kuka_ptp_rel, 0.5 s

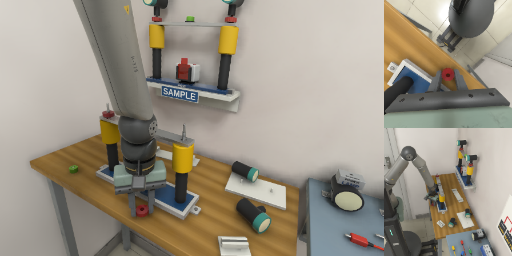R joints 92 32 3 131 -7 18 -38, 44 -377 16, -1 0 -100, 70 71 0, 31. Torso joints 517. Base. Camera -216 -95 394, 41 -83 -38, -88 -46 7

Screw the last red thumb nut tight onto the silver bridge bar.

PTP_REL {A1 2.31, A2 -6.21, A3 2.34, A4 1.67, A5 0.67, A6 4.41, A7 -2.74}
GRIP(0.0)
